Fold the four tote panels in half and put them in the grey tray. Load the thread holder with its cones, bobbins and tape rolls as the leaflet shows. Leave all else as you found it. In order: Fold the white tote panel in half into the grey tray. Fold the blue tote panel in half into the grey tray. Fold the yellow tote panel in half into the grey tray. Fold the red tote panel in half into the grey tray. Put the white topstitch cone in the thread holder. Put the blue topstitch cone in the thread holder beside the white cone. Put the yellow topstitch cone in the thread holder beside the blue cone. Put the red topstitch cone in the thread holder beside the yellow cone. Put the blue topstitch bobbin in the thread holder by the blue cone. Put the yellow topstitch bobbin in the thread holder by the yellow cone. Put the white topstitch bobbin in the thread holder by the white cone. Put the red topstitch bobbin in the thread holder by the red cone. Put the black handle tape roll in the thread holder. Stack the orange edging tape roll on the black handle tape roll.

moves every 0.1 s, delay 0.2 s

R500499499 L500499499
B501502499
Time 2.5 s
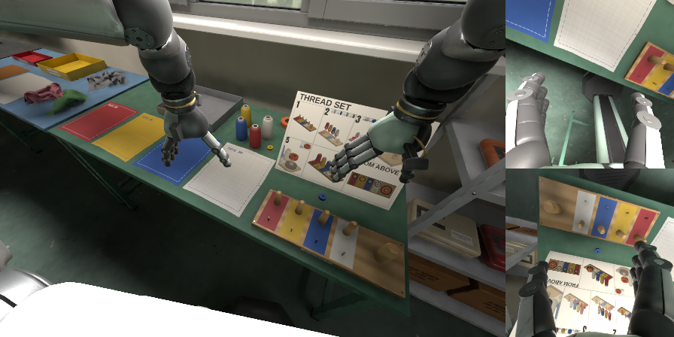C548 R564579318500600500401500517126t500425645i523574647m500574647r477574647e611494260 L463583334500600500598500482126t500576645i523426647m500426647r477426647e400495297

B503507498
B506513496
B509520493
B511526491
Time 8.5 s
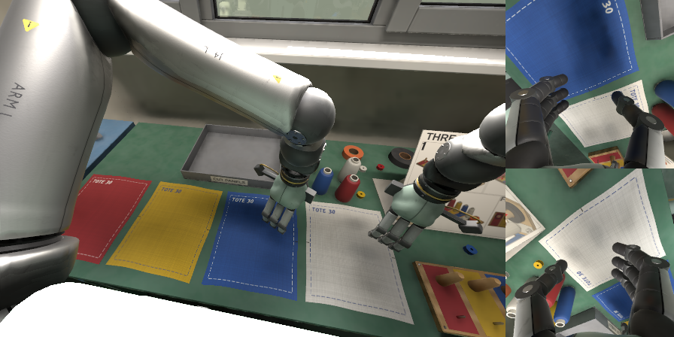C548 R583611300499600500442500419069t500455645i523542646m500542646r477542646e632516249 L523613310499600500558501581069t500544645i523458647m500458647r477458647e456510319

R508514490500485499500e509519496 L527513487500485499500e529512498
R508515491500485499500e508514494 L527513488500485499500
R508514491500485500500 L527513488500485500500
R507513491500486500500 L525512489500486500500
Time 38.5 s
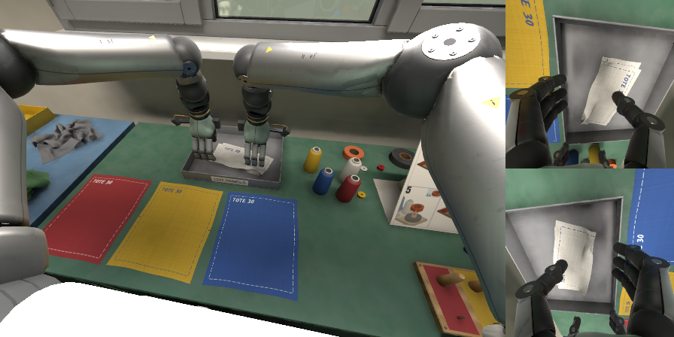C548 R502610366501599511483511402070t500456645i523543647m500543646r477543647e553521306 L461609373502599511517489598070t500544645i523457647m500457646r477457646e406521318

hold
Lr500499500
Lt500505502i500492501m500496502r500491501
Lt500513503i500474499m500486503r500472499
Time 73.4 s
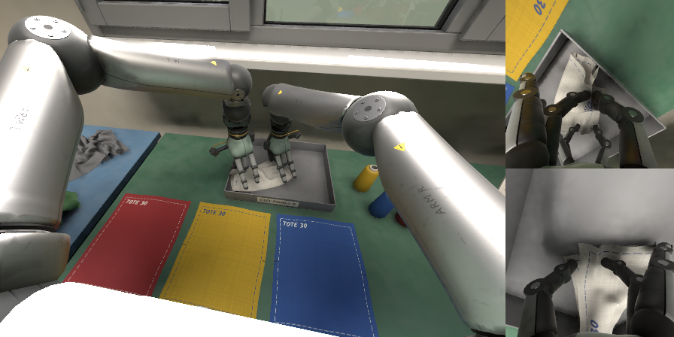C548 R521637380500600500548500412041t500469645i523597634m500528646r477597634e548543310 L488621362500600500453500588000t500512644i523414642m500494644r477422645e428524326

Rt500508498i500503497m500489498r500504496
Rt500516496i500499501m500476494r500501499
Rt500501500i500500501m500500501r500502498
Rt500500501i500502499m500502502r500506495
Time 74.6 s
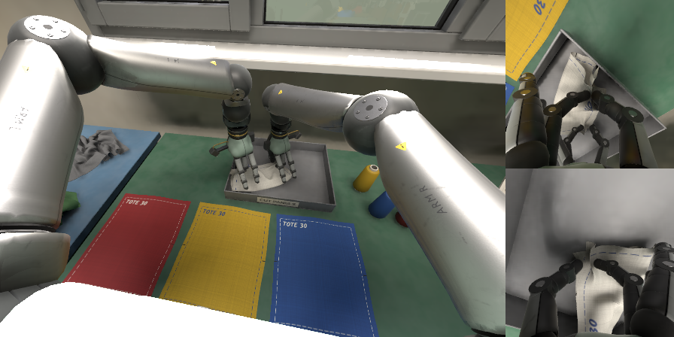C548 R521637380500600500548500412016t500480643i523594636m500514644r477592638e548543310 L488621361500600500453500588000t500512644i523414642m500494644r477422645e428524326

Rr500502498
Ri500504497r500505497
Ri500504497r500506496
Ri500504497m500502501r500504497
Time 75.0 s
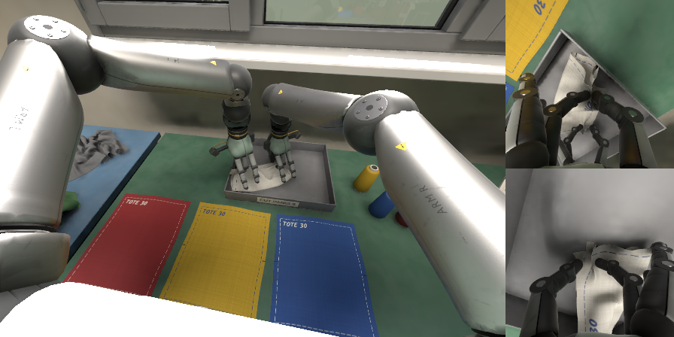C548 R521637380500600500548500412018t500480644i523594636m500516646r477594636e548543310 L488621361500600500453500588000t500512644i523414642m500494644r477422645e428524326

Ri500504497r500503498
Ri500503497r500503498
Ri500503498r500502498
R500497498i500502498r500502498
R500494498 L500499499500500501500
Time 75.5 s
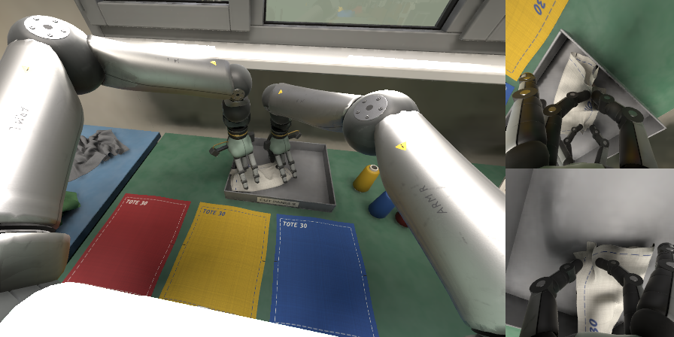C548 R521637380500600500548500412018t500480644i523599632m500516646r477600632e548543310 L488621361500600500453500588000t500512644i523414642m500494644r477422645e428524326

R501491498i500501499
R501490498
R499492495t500498501m500503500 L500499497
R496495491t500495501m500506500 L498500495
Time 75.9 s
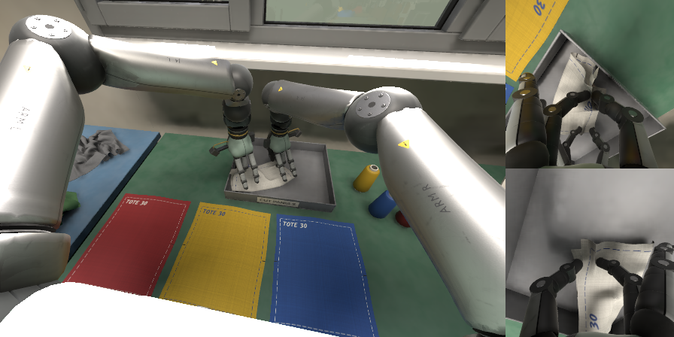C548 R521634380500600500548500412019t500480644i523598633m500517646r477598634e548541310 L488621362500600500453500588000t500512644i523414642m500494644r477422645e428524326

R494496488t500491501i500504496m500509500 L496500493
R493497487t500491500m500508500 L496501492
R496500490m500506500 L497501494
R499503495i500503498 L499502497
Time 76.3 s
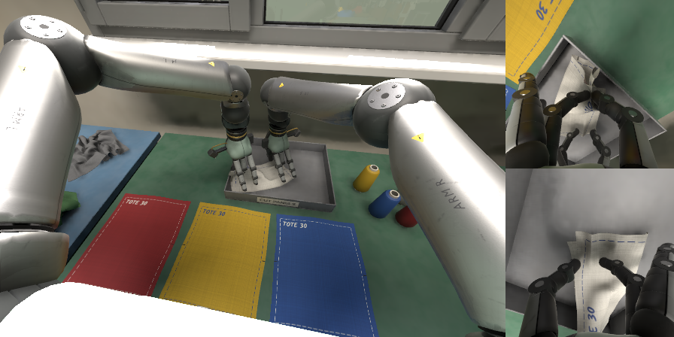C548 R518632376500600501548500412033t500474645i523599632m500525647r477598633e551537310 L486622359500600500453500588000t500512644i523414642m500494644r477422645e426524325

R500506498 L501502498
R501506498i500504496r500504496 L501502499
R501503498i500502498
hold
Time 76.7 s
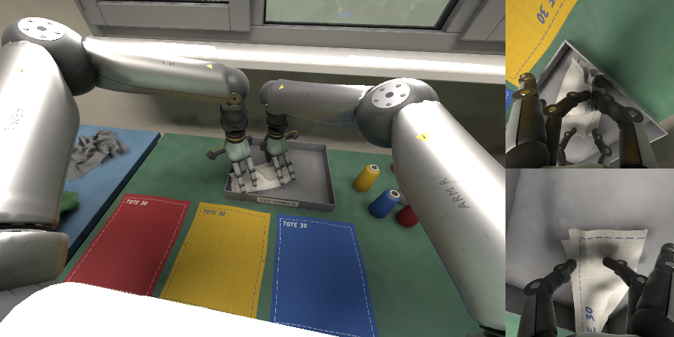C548 R518635375500600500548500412040t500470645i523601630m500528647r477598633e551539310 L486623359500600500453500588000t500512644i523414642m500494644r477422645e426524325

hold
hold
R500501498
R500502498r500504496
R501503499
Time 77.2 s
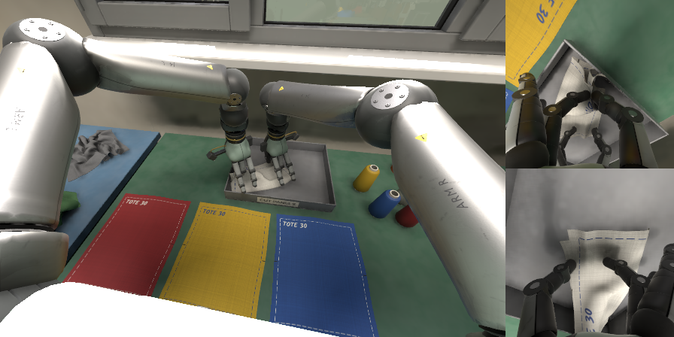C548 R518635375500600500548500412040t500470645i523603629m500528647r477597634e551539310 L486623359500600500453500588000t500512644i523414642m500494644r477422645e426524326

R501503499
R501503498
R501502498r500504497
R501503498
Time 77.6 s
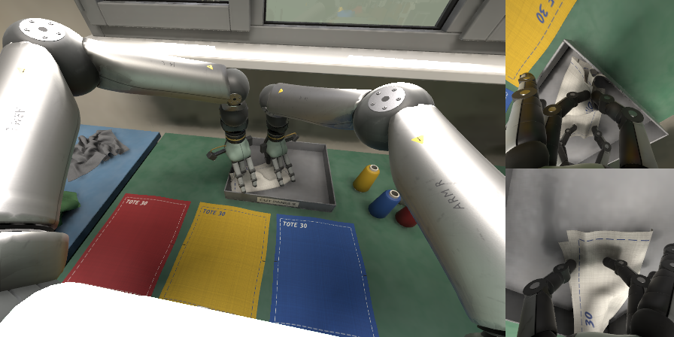C548 R518637375500600500548500412040t500470645i523603629m500528647r477597634e551540310 L486623359500600500453500588000t500512644i523414642m500494644r477422645e426524326

R501504498
Rr500504496
hold
Rt500501500m500501501r500504497
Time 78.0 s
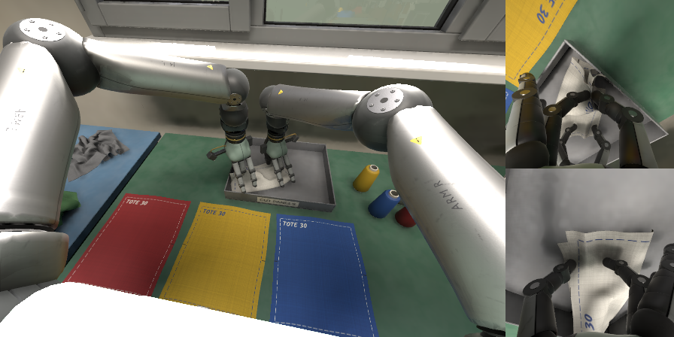C548 R518637375500600500548500412040t500470645i523603629m500528646r477600632e551540311 L486623359500600500453500588000t500512644i523414642m500494644r477422645e426525326

hold
hold
Rt500501501m500501502
hold
hold
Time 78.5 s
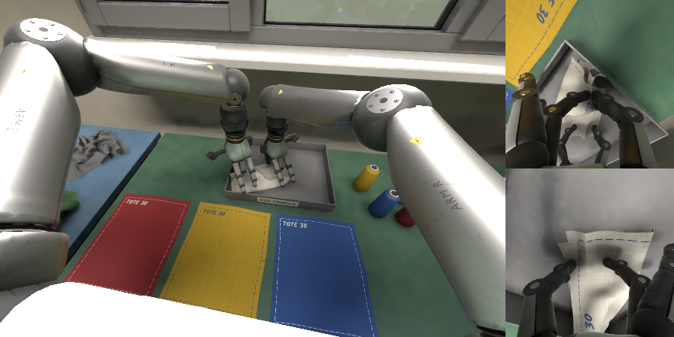C548 R518637375500600500548500412040t500470645i523603629m500528646r477603629e551540311 L486623359500600500453500588000t500512644i523414642m500494644r477422645e426525326

R501503498
hold
Rt500502500m500500501
Rt500505499m500496500
Rt500506499m500495500
R500503499t500506500m500495500
Rt500505500m500495500
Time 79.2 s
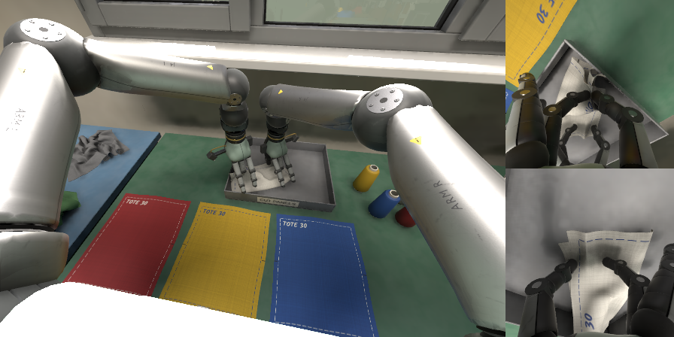C548 R518637375500600500548500412035t500473645i523603629m500526646r477603629e551540311 L486623359500600500453500588000t500512644i523414642m500494644r477422645e426525326

Rt500505500m500496500
Rt500505500m500496500
Rt500505500m500496500
Rt500505500
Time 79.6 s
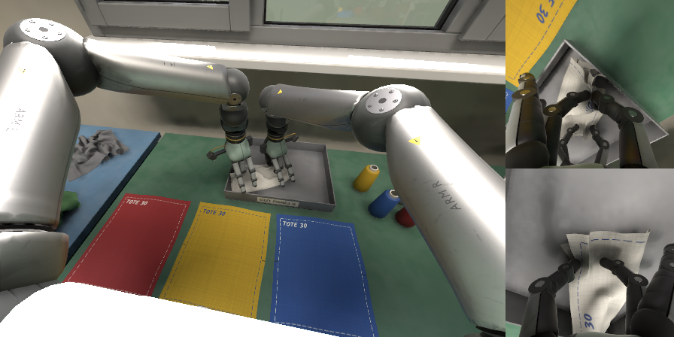C548 R518637375500600500548500412027t500478645i523603629m500523646r477603629e551540311 L486623359500600500453500588000t500512644i523414642m500494644r477422645e426525326

Rt500505500m500496500
Rt500505500m500496500
R501503497t500504500
Rt500504500m500497501
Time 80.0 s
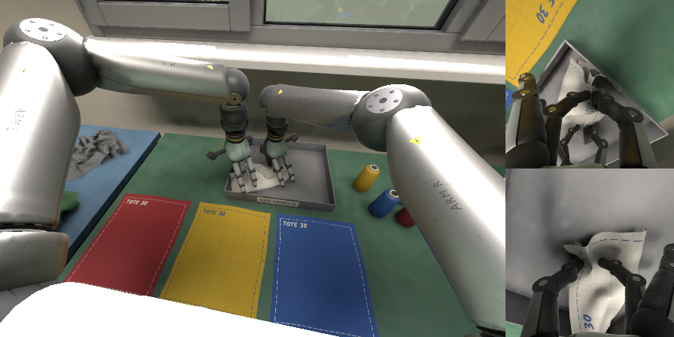C548 R517637375500600501548500412018t500484645i523603629m500519646r477603629e551540311 L486623359500600500453500588000t500512644i523414642m500494644r477422645e426525326

Rt500504500m500497501
R501503498499500500500t500504501m500497501
Rt500504500m500496500
Rt500504500m500496500
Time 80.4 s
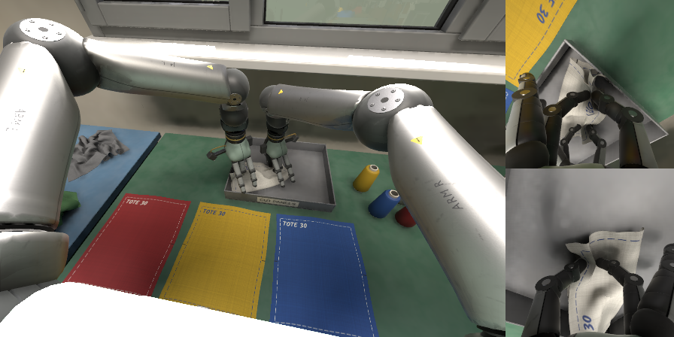C548 R518637375500600500548500412011t500488645i523603629m500516646r477603629e550541311 L486623359500600500453500588000t500512644i523414642m500494644r477422645e426525326

Rt500505500m500495500
Rm500500501
R501503498t500501499m500498499r500499501
Rt500510495i500497503m500483493r500496503
Rt500518490i500494505m500471486r500494505
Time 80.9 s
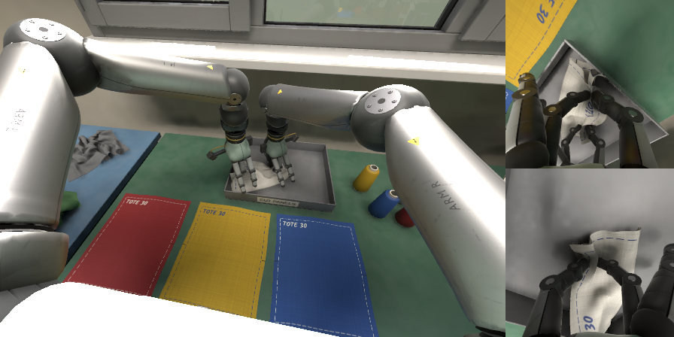C548 R517637375500600500548500412008t500490645i523603629m500516647r477603629e550541311 L486623359500600500453500588000t500512644i523414642m500494644r477422645e426525326

Rt500522488i500494505m500467482r500494505
Ri500494505r500494505
Ri500494505r500494505
R501503498i500494505r500493505
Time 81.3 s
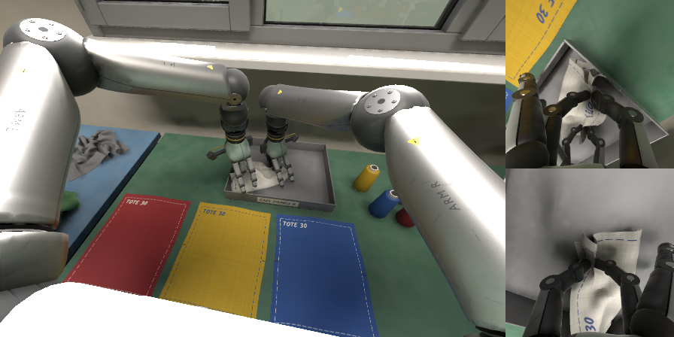C548 R518637375500600500548500412000t500493643i523597634m500511645r477597634e550541311 L486623359500600500453500588000t500512644i523414642m500494644r477422645e426525326

Ri500493505r500493504
Rr500493504
Rr500493504
Ri500498501r500493504
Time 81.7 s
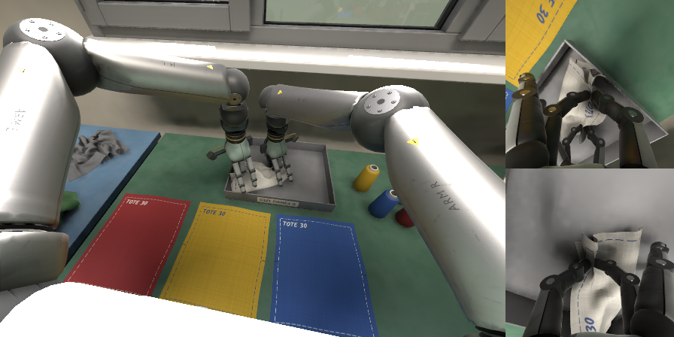C548 R518637375500600500548500412000t500493643i523590640m500511645r477588640e550541311 L486623359500600500453500588000t500512644i523414642m500494644r477422645e426525326

Ri500498501r500493504
Ri500497502r500494503
Ri500496502r500495502
hold
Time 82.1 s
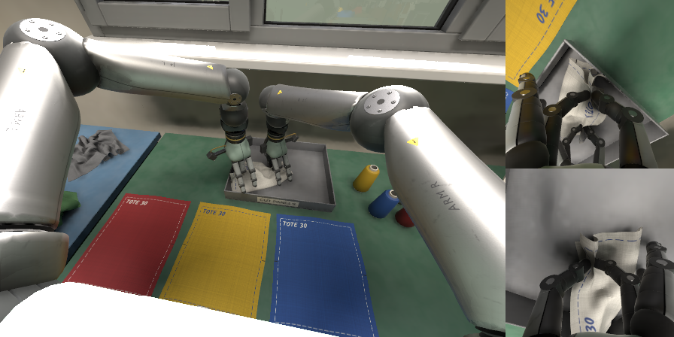C548 R518637375500600500548500412000t500493643i523587641m500511645r477580644e550541311 L486623359500600500453500588000t500512644i523414642m500494644r477422645e426525326

Ri500499501
Ri500498501
hold
Ri500501499
Ri500500499
Ri500499500
Ri500497501
Ri500495502
hold
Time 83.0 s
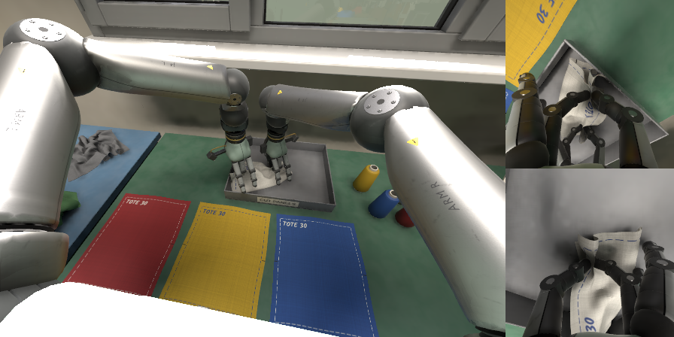C548 R518637375500600500548500412000t500493643i523580644m500511645r477577645e550541311 L486623359500600500453500588000t500512644i523414642m500494644r477422645e426525326

R502501497500501500500 L501498499
R503498497 L502496499500501500500
R505493496500502500500 L503493499500502500500
R506488495500503500500 L504491500500502500500
R508484494500503500500 L504490500500503500500
R509482494500503500500 L505489500501503500500
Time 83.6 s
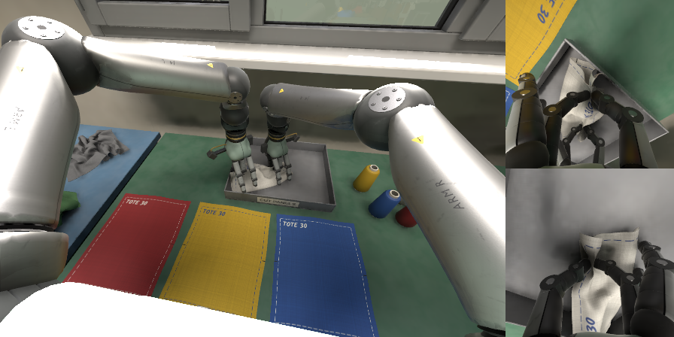C548 R519635374500600500545500411000t500493644i523578645m500511645r477577645e553538310 L487621359500600500454500589000t500512644i523414642m500494644r477422645e426523325

R509482493500504500500 L506488500501504500500
R510482493500504500500 L506489499500504500500
R510483492500505500500 L506489499500504500500
R510484492500506500500 L505490499500505500500
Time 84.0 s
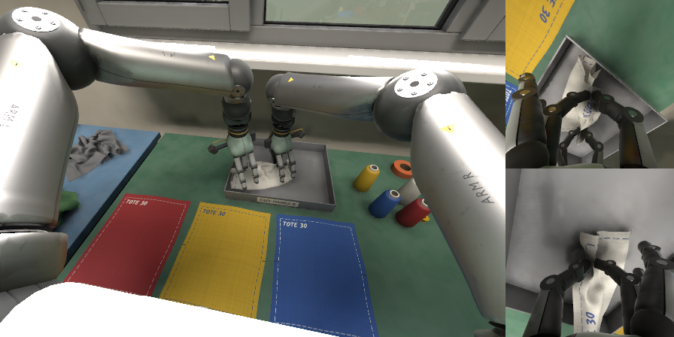C548 R522628372500600500540500409000t500493644i523578645m500511645r477577645e559532309 L489617359500600500459500591000t500512644i523414642m500494644r477422645e428521325

R510483491500507500500 L505490499500507500500
R511483490500508500500 L506490498500508500500
R511484489500509500500 L506490498500509500500
R512484488500509500500 L506489499500509500500
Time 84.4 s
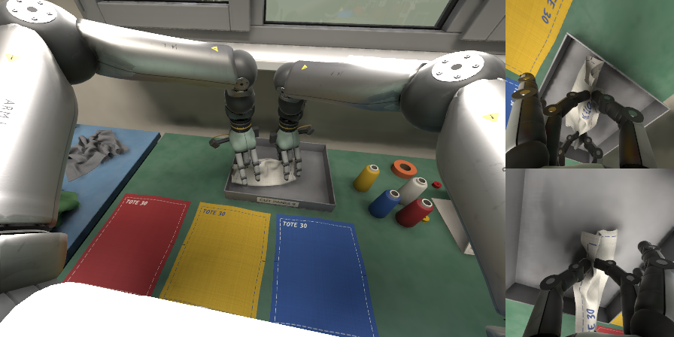C548 R526621369500600500532500405000t500493644i523578645m500511645r477577645e566528307 L491612359500600500468500595000t500512644i523414642m500494644r477422645e430518324

R511484488500509500500e513485493 L507490499500509500500e510492497
R511486486500509500500e512484492 L507491498500509500500
R511487486500509500500 L506492498500509500500
R511488487500508500500 L506493499500509500500
